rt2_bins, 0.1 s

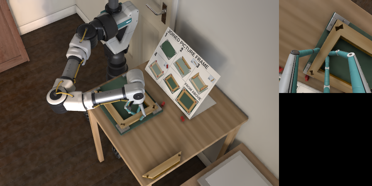R 450 -181 876, 4 2 -100, -100 7 -4, 26, tips 0 -28 199, 8 12 196, -8 12 196. Base. Camera 1176 -745 2322, -46 37 -81, 61 79 1

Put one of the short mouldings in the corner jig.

0 128 128 128 128 128 128 239 128 128 128 128 128 128 128 128 128 128 128 128
